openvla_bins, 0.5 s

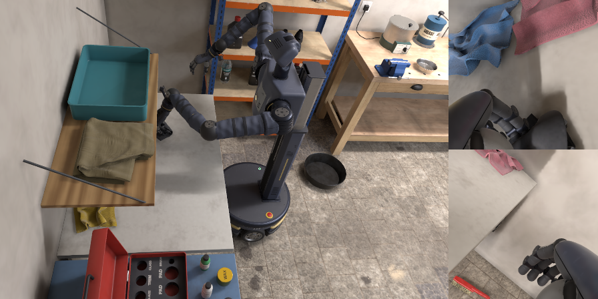R -156 -474 2197, -22 67 71, -96 0 -30, 55, tips 15 12 124, 21 82 125, 4 82 125, -13 82 122, -27 84 109. L -348 -119 1913, 3 60 80, 85 -44 30, 12, tips 15 -33 125, 21 -59 126, 4 -59 126, -13 -57 122, -29 -56 110. Base. Camera 2204, 13 -67 -73

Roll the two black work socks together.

128 128 128 128 128 128 146 128 128 128 128 128 128 128 128 128 128 128 128 128 128 128 132 126 130 128 128 128 88 127 135 128 128 124 128 128 125 128 129 122 127 129 125 127 128 128 128
